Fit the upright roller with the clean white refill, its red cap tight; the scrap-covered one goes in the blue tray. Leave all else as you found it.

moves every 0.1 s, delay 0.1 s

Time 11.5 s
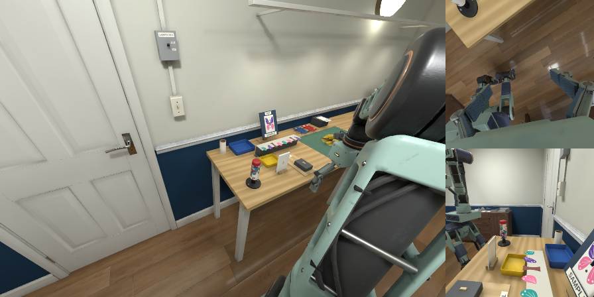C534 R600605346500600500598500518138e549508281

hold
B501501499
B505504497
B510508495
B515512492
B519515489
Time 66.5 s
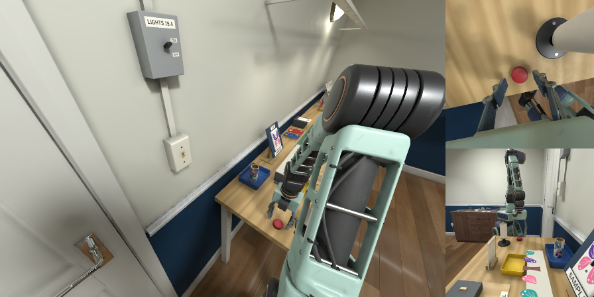C534 R564660348500600500578500438068e552517303

R500507500
hold
hold
R500500500500500500464
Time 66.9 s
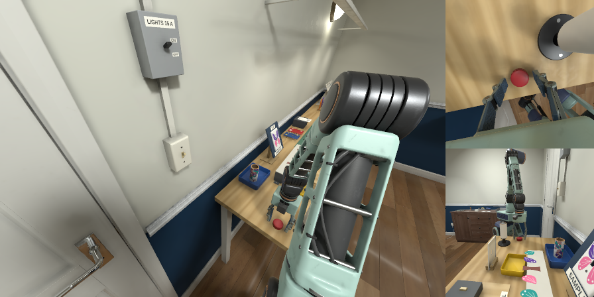C534 R564663348500600500578500438068e552518304

hold
hold
hold
hold
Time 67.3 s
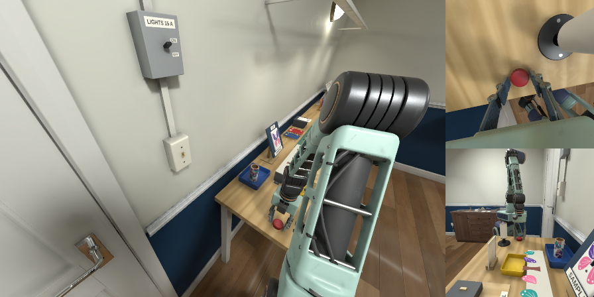C534 R564663348500600500578500438043e552518305

hold
hold
hold
hold
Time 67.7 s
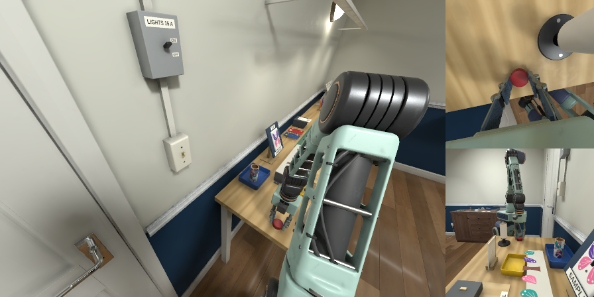C534 R564663348500600500578500438042e552518305

hold
R500491500500497500500
R501481500500492500500
R501473500500476500500
R502469500500459500500
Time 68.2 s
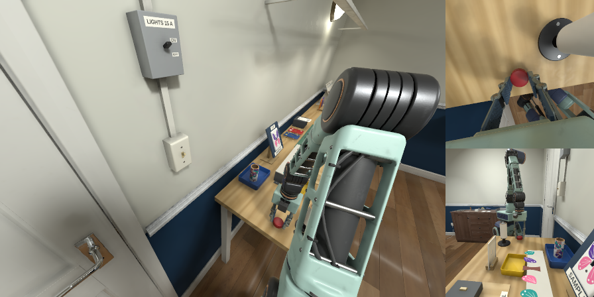C534 R565658348500600500584500446042e551515299

R504467500500451500500
R506467500500450500500
R508467500500449500500
R510468501500449500500
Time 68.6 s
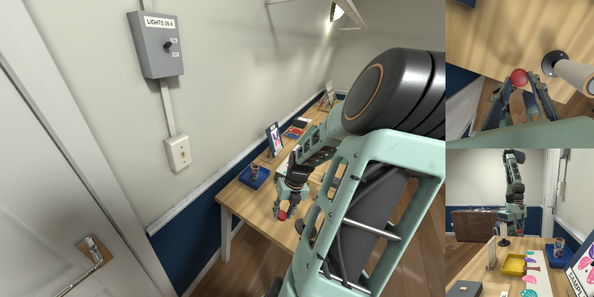C534 R566643348500600500599500516042e551510287

R512470501500450500500
R514471500500450500500
R516471500500450500500
R518472500500449500500
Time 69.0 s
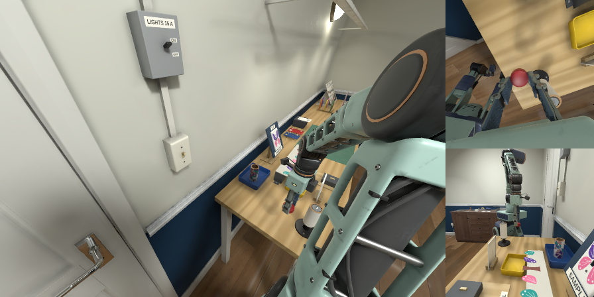C534 R572630348500600500562500578042e549508280

R521474499500448500500
R524477498500449500500
R526480497500450499500
R527483496501449499500e510501493
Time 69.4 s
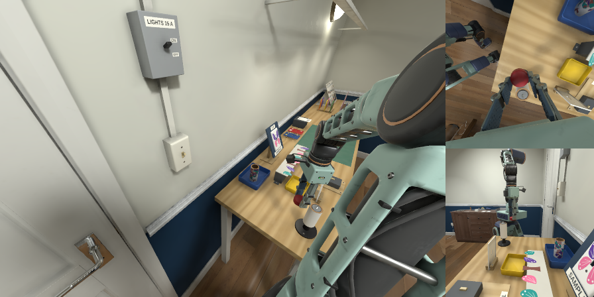C534 R581619347500600500491500600042e550507277

R529487495501450500500
R529493494500454500500
R521502496500471499500
R512509497500489499500
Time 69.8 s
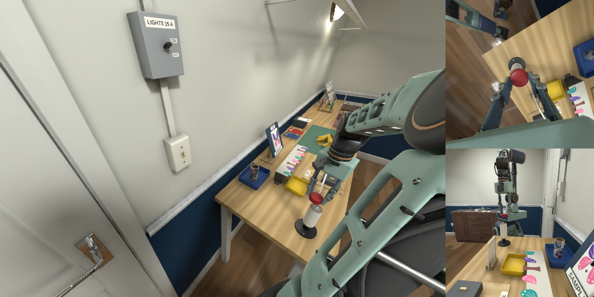C534 R593615345499600500429500571042e556509275

R505508499
R501505500
hold
hold
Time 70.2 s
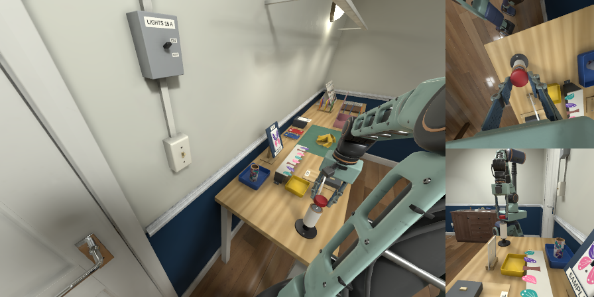C534 R595618344500600500426500567042e558509275

hold
R500505500
R500509499
R500511499
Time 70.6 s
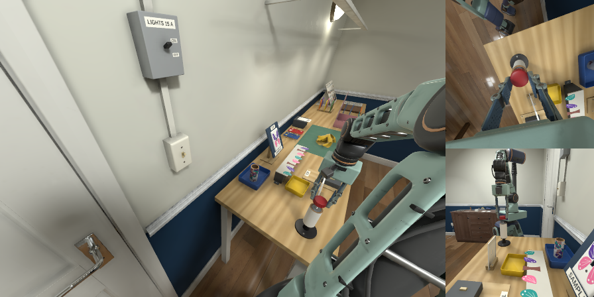C534 R595619344500600500426500568042e559509276

R499510500
R499509501
R500508500
R500506499
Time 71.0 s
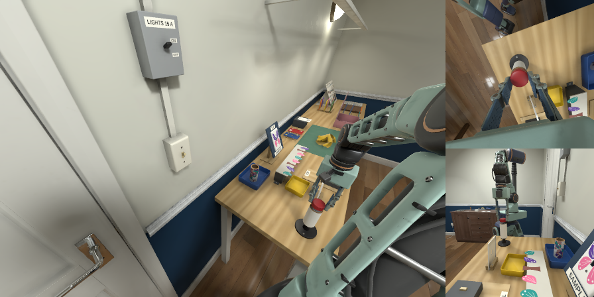C534 R595623344500600500426500567042e560510277

R500505500
hold
hold
R500501500500509500500
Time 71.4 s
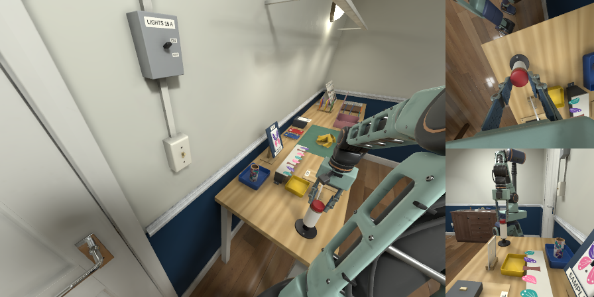C534 R595625344500600500426500567042e561511277

R500501500500519500500
R500501500500533500500
R499501500500546501500
R499501500500552501500
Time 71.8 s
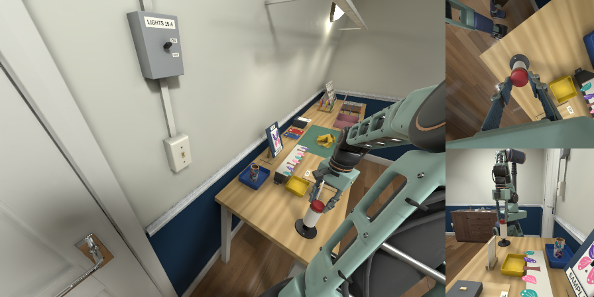C534 R595625344500600500464500593042e559510278

R499501501500553501500
R499501501500554501500
R499501502500552501500
R499501502500553501500
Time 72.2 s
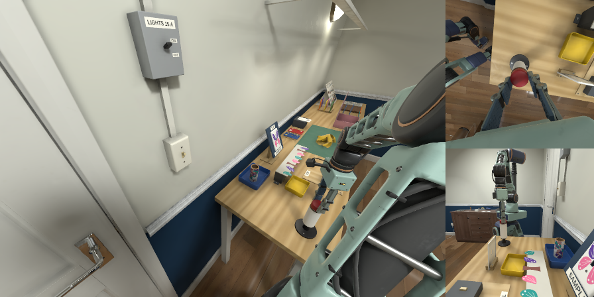C534 R595625344500600500541500591042e556509280

R499501502500553501500e498500503
R499501503500552501500
R500501503500553501500
R500501504500553501500
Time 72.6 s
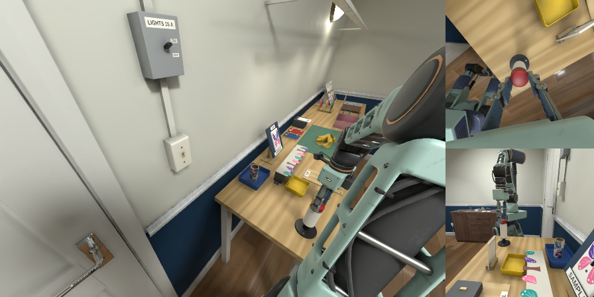C534 R595625344501600500593500535042e554509282

R501501504500552501500
R501501504500552501500
R501501504501553501500
R502501504501552501500
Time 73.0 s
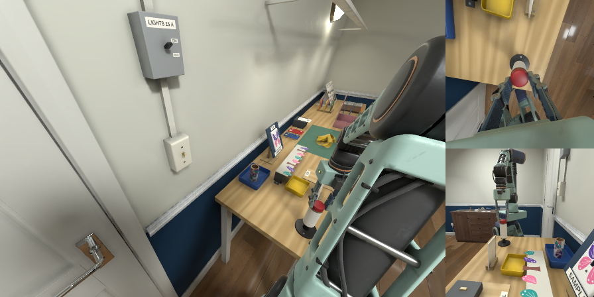C534 R595625344500600499591499459042e552509283

R502501504501552501500
R503501503501553500500e500501502
R503501503501554500500
R503501503501553500500
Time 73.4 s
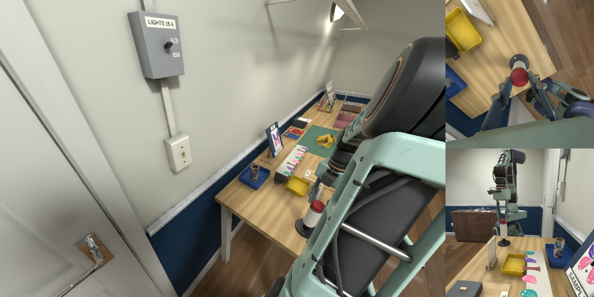C534 R595625344500600499536499407042e551509284

R504501502501553500500
R504501502501553500500
R504501501500554500500
R504501501500552500500
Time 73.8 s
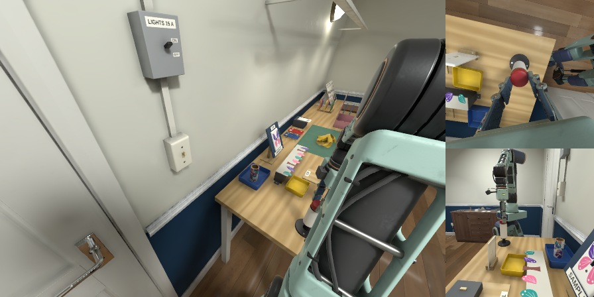C534 R595625344499600500459500409042e549509286

R504501501500552499500
R503500500500553500500
R503500500500554500500
R503500499499554500500e499500502
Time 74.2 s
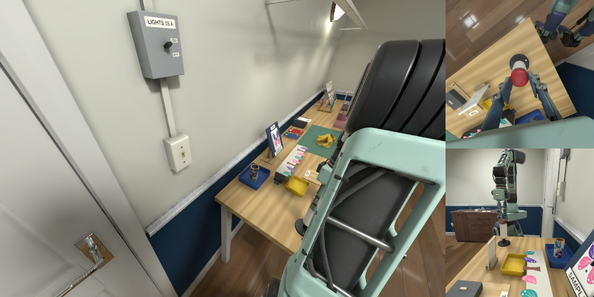C534 R595625344500600500407500464042e547509287

R503500499499553500500
R502500499499553500500
R502500499499549500500
R501500499500532500500
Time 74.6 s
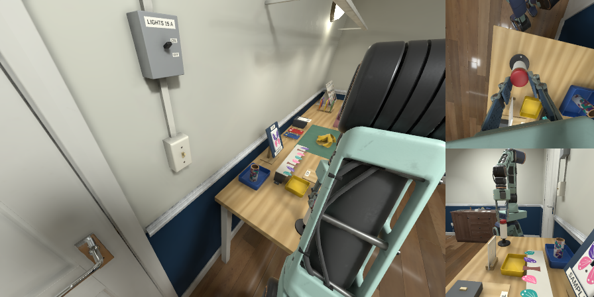C534 R595625344500600500408500539042e545509288

R501500499500512500500
hold
hold
R500500500500492500512
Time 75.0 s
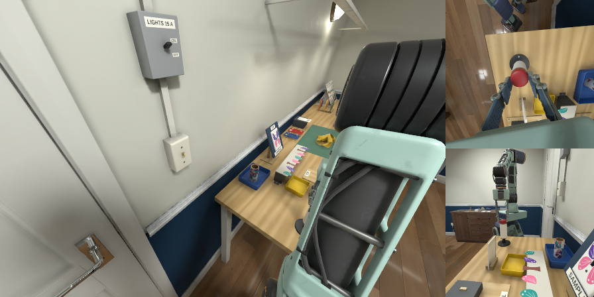C534 R595625344500600500412500548042e545509288

R500500500500481500500
R500500500500463500500
R500500500500448500500
R500500500500442500500
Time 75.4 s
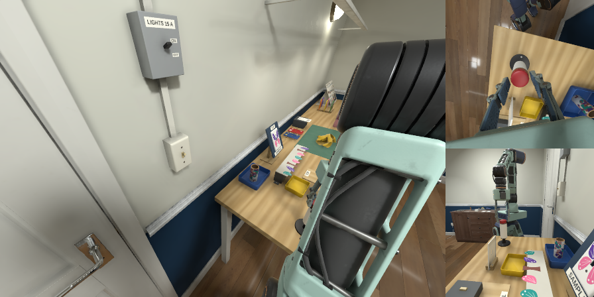C534 R595625344500600500400500500054e546509288

R500500500500441500500
R500500500500441500500
R500500500500441500500
R500500500500440500500
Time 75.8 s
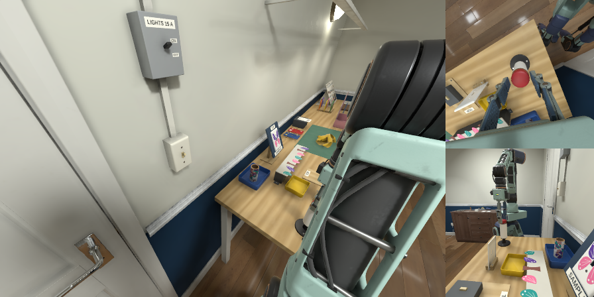C534 R595625344500600500436500423054e548509287

R500500500500441500500e507500494
R500500500501441500500
R500500500501440500500
R499500500500440500500
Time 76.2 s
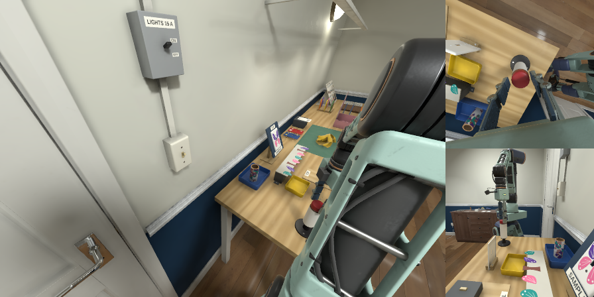C534 R595625344500600500520500402054e550509285

R500500500500442499500
R500500500500442500500
R500500500500441500500
R500500501500440500500
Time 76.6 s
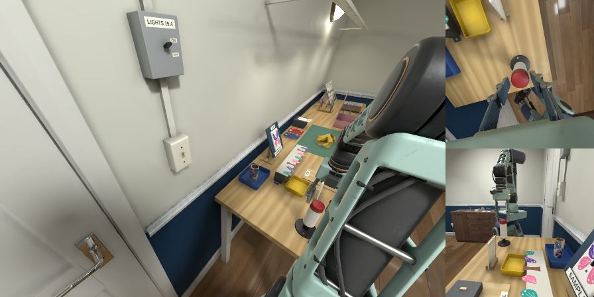C534 R595625344500600500588500452054e552509283

R500500500500440500500
R500500500501441500500
R500500500501440500500
R500500500500440499500e508501494
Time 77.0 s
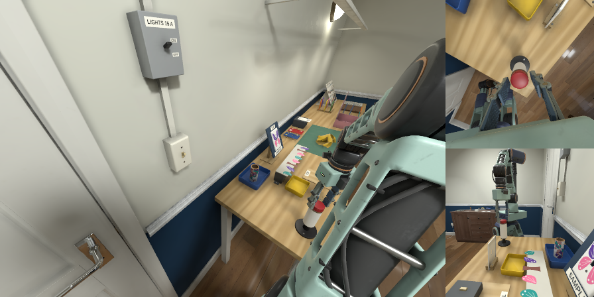C534 R595625344500600500593500537054e554509282

R500500500500441499500
R500500499500441500500
R500500500500445500478
R500500501500470500500
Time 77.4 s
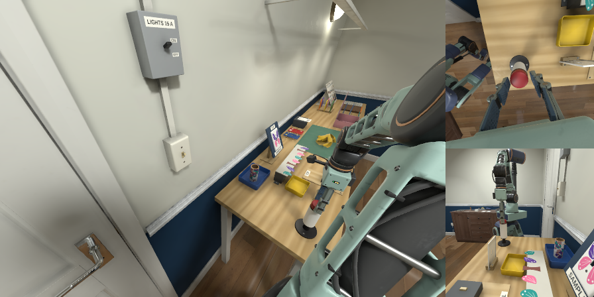C534 R595625344500600500532500595054e557510280

R500500500500498500500
R500500501501528500500
R501500502500550500500
R501500502500560500500
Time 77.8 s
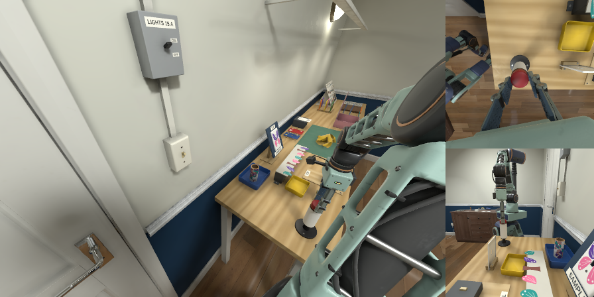C534 R595625344500600499558501581042e556510281

R501500502500562500500
R501500502500563500500
R501500502500561500500
R501500502500562500500
